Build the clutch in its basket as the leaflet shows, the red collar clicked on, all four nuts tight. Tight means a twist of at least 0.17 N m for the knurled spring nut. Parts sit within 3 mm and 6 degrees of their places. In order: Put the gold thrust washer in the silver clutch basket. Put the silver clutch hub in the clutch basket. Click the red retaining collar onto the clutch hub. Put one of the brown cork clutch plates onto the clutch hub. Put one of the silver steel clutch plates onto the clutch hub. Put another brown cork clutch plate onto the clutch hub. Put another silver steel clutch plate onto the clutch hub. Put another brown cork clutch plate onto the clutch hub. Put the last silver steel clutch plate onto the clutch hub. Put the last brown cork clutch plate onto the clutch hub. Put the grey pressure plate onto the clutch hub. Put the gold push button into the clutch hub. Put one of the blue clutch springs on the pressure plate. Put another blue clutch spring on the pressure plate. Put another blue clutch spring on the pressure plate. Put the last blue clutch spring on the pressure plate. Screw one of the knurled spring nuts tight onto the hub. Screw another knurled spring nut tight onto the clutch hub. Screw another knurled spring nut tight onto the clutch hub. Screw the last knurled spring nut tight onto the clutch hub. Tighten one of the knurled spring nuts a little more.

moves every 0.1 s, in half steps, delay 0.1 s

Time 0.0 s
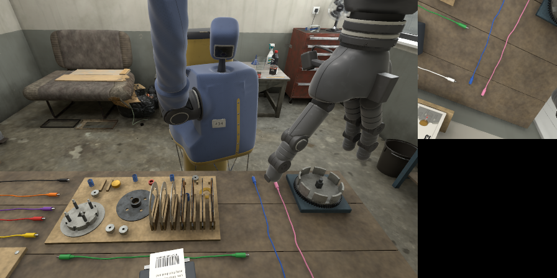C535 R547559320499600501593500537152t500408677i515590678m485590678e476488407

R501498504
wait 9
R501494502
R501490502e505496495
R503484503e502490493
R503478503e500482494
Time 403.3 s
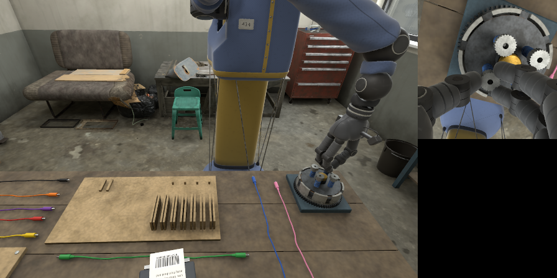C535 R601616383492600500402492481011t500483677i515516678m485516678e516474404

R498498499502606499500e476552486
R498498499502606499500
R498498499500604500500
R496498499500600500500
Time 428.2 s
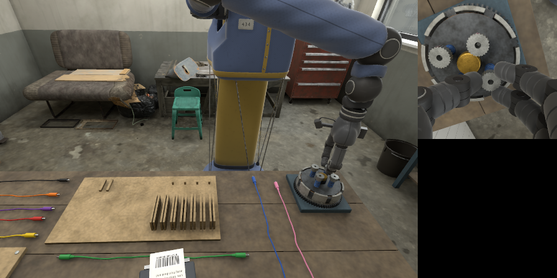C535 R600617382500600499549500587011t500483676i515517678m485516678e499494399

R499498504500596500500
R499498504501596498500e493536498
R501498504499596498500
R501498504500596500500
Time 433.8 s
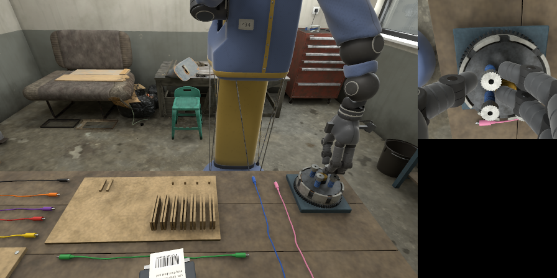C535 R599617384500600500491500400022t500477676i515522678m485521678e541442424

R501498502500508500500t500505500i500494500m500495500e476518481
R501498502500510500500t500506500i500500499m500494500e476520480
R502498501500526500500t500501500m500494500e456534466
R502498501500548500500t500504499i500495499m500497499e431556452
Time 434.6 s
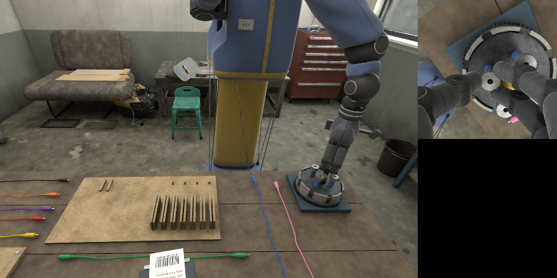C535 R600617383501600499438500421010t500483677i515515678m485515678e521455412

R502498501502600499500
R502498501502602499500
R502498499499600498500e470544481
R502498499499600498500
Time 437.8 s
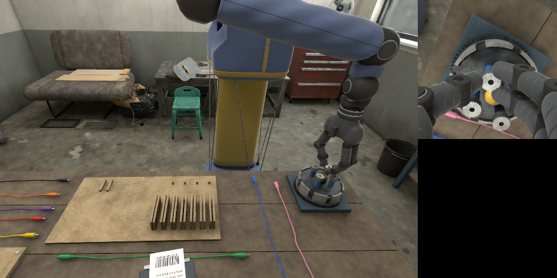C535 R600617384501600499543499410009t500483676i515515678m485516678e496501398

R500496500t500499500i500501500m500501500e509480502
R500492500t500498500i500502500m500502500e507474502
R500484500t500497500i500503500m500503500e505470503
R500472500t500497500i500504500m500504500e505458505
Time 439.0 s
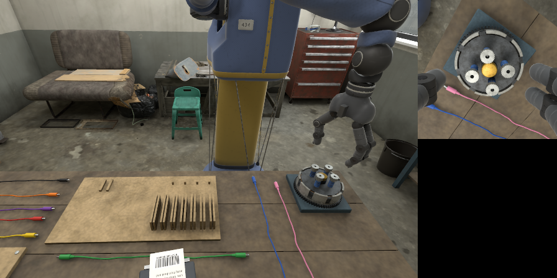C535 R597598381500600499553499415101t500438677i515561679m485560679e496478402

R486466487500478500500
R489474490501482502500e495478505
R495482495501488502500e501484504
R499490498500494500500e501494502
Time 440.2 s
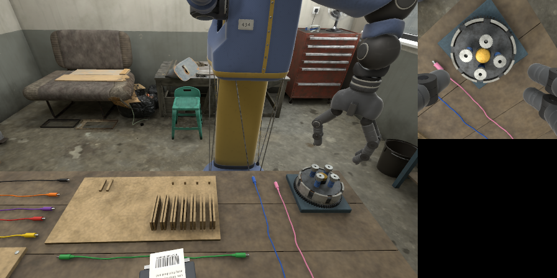C535 R595594376501600500578499437085t500446677i515553678m485553678e495471404

R505510497500454500500t500504500i500488500m500488500e517492502
R506510498498454501500t500509500i500488500m500488500
R506510498498454501500t500512500i500488500m500488500
R506510498500452500500t500512500i500488500m500488500
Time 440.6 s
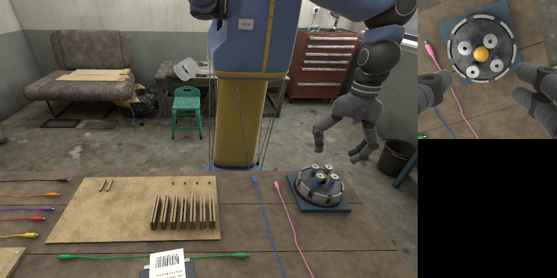C535 R596597375501600500595499468064t500452677i515539678m485539678e498469404

R505508497501452502500t500512500i500488500m500488500
R505508497498454501500t500512500i500488500m500488500e520488505
R506508498498454501500t500512500i500495500m500495500
R504508501500452500500t500512500i500495500m500495500
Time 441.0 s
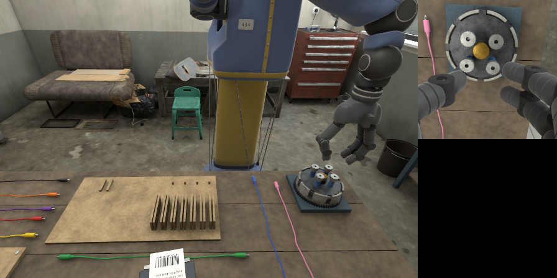C535 R597600374500600500600500504035t500467677i515525678m485525678e501467405

R504508501500452500500t500507498i500494498m500493498
R504508499500452500500t500502500i500498500m500498500
R506508498498454501500t500506498i500496499m500496499e522490504
R506508498498454501500t500515495i500491497m500491497e524488506
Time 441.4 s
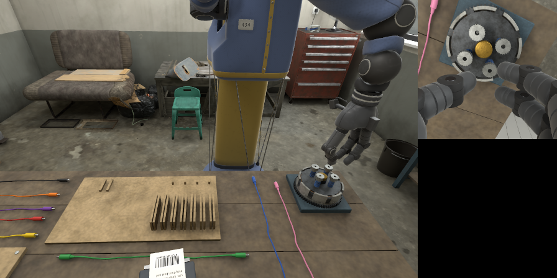C535 R597602373500600500592499540022t500476676i515520677m485520677e504465406

R506508500500452500500t500501500i500499500m500499500e522492504
R504510499500452500500t500496502i500504501m500504501
R503508497498454501500
R504508499499454502500i500504501
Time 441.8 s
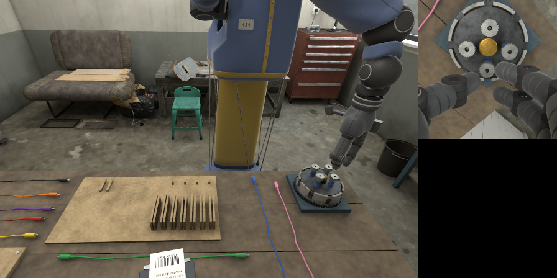C535 R598605373500600500571500571017t500479676i515519677m485519677e508462408

R506508500500454500500
R506510498500458500500e522494504
R503510497500460500500
R504510499498462501500
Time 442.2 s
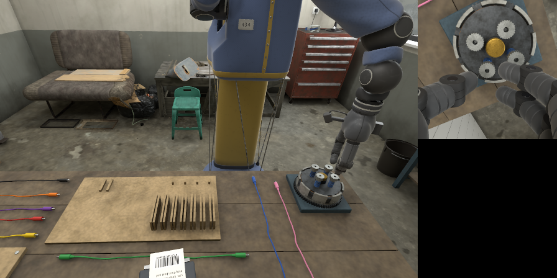C535 R599607372500600500543500590021t500478676i515521678m485521678e513459409

R504510499498470501500
R504510499500478500500e504520493
R504510499500484500500e493530488
R502510499500488500500e497528488
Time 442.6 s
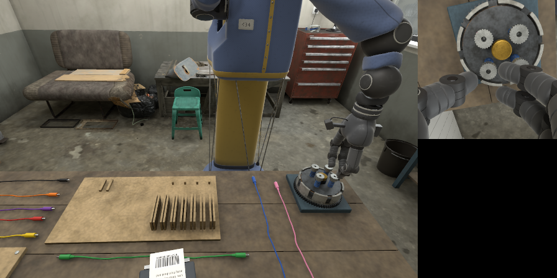C535 R599610371500600500522500597021t500478676i515521678m485521678e515460409

Re500518494
R503500503498498501500
hold
hold
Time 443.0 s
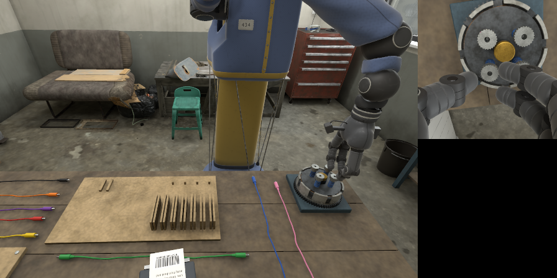C535 R599611371500600500518500598021t500478676i515521678m485521678e514463408

R502508501
R501520502
R501524502
R501522502
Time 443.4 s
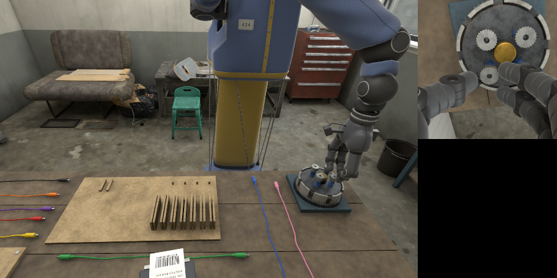C535 R599614371500600500518500598021t500478676i515521678m485521678e515464407

R501512502
R502502501500502500500
Ri500500501
R501498502500500500500
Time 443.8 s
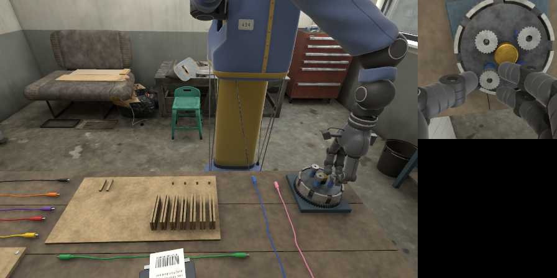C535 R599617371500600500519500598021t500478676i515521677m485521678e515467407

Rt500503501i500497501m500497501
R501498502500504500500t500504500i500495500
R501498502500508500500t500505500i500494500m500496500
R502498501500508500500t500501500i500494500m500494500
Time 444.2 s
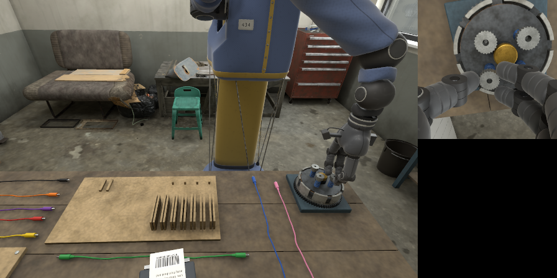C535 R599617371500600500521500598017t500480677i515519679m485519678e515467406

R502498501500510500500i500499500m500494500
R501498502500526500500i500500499
R500498500500546500500t500506498i500494498m500497499
R498500501500570500500t500514495i500488496m500492496e482532488
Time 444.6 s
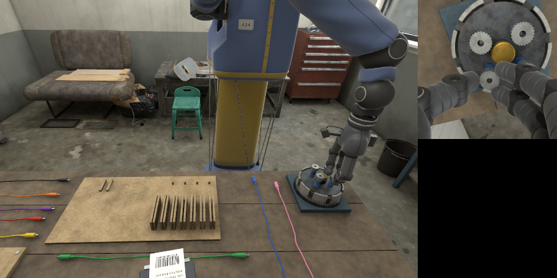C535 R599617371500600500536500593014t500480677i515517679m485515679e513469406

R499500502500588500500t500520491i500483494m500486493
R499498502500598500500t500520490i500483493m500484492
R499498502500604500500t500520491i500482493m500484493e476550486
R499498502500602500500
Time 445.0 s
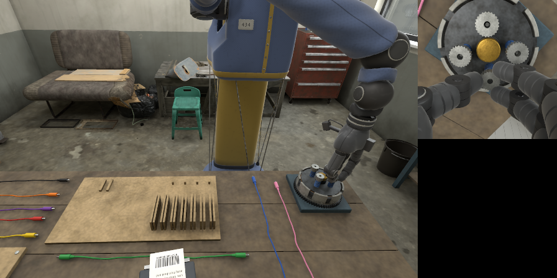C535 R599617371500600500587500550009t500484676i515515678m485515678e508477403

R499498504500600500500e480546489
R499500504500600500500m500483493
R499500502500600500500e485544492
R500502500500598500500i500487494m500479491
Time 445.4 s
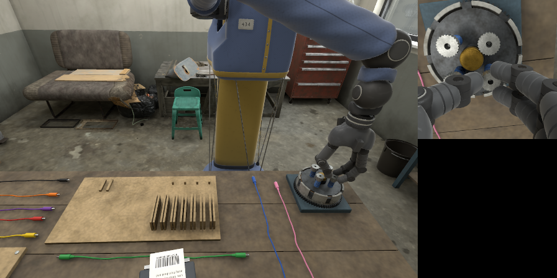C535 R599616372500600500597500475007t500485675i515511677m485518679e502486400

R498506501500598500500t500515493i500491496m500478490
R498510501500586500500t500508497i500492497m500485495e499514498
R498510499500570500500e506498500
R496510499500544500500t500507498i500496498m500485495e504508499
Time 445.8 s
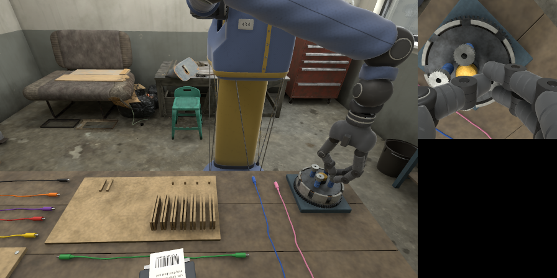C535 R599615373500600500561500421000t500492672i515503675m485516678e501491399

R493512498500520500500
hold
hold
R493506498
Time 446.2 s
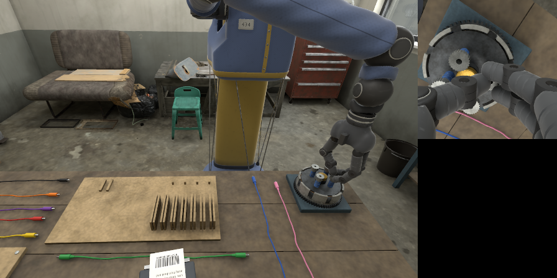C535 R599615373501600500549500413000t500492672i515503675m485516678e500491399

R493502498t500500499i500505500m500492497
R493498498t500489503i500515502m500502499
R494492500t500483504i500521503m500508500
R494488500t500483504i500522504m500510500
R496488499t500490502i500520504m500508501
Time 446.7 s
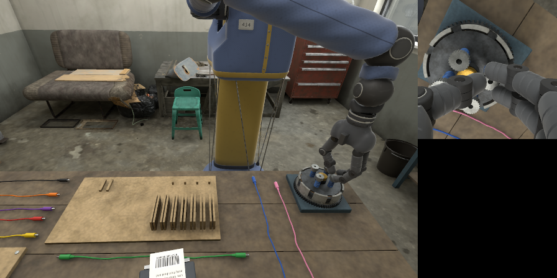C535 R599615373501600500549500413008t500484675i515510675m485518677e500491400

R499492502i500508502m500503501
R503492503t500499500i500501500
R503492503i500497500m500499500
hold
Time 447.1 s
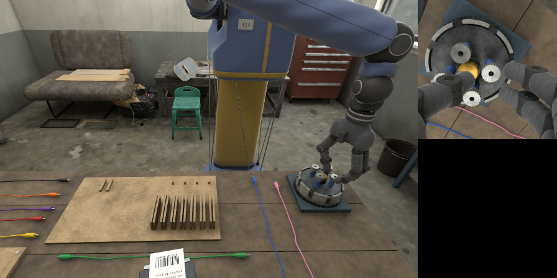C535 R598613372500600500548500413030t500474677i515527679m485525679e499490400

R502496501i500498500
hold
hold
hold
R503500503501496502500
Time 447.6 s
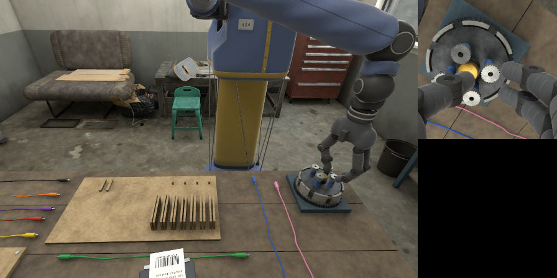C535 R598613372500600500549500413028t500474676i515525678m485524678e499489400

R503502503501492502500
R503500503500478500500
R502500501500462500500e513486503
R502502499500448500500
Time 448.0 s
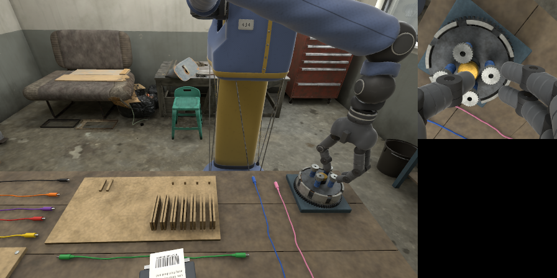C535 R599613372500600500560500420028t500474676i515525678m485524678e500489400

R502504501498440501500
R502514501498448501500
R502520499500464500500
R500514500500482500500
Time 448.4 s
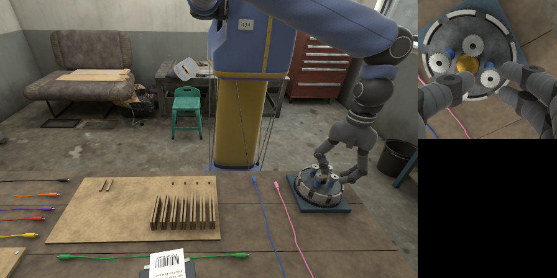C535 R599616372500600500586500449028t500474676i515525678m485524678e503485401

R501504502
Rt500499501
hold
Rt500502501i500495500m500495500
R498500501t500504501i500494500
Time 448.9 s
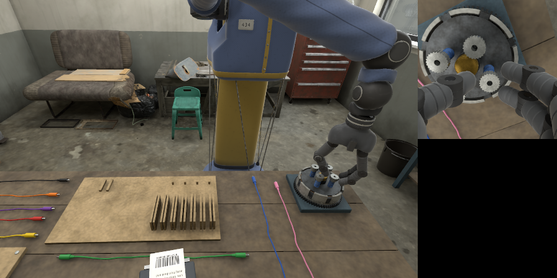C535 R599617372500600500589500454027t500475676i515525678m485524678e503486401

Rt500504500i500494500m500495500
Rt500505500i500494500m500494500
Rt500505500i500494500m500494500
Rt500505500i500499500m500494500
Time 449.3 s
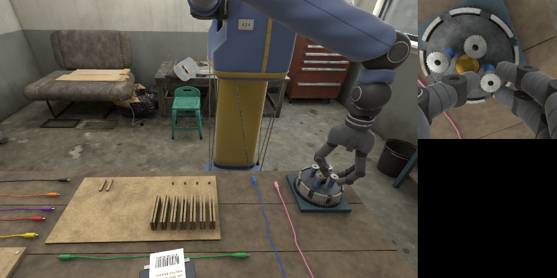C535 R599617372500600500589500453016t500480677i515518678m485519678e503486400

Rt500501500i500498499m500498499
Rt500509496i500491496m500492496
Rt500517492i500484494m500486494
hold
Rt500515493
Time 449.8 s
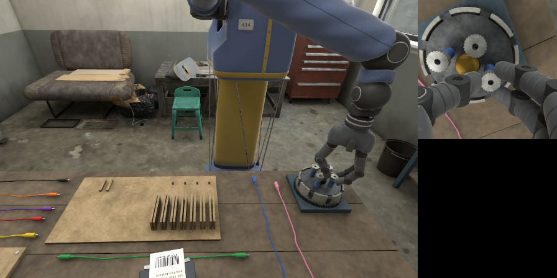C535 R598618372500600500588500453010t500484676i515516678m485515678e503486400

Rm500488495
R501496502501502502500
R501496502501510502500e508502500
R501498502500518500500t500517492i500484493m500486494
R501498502500530500500t500516493i500485494m500487495
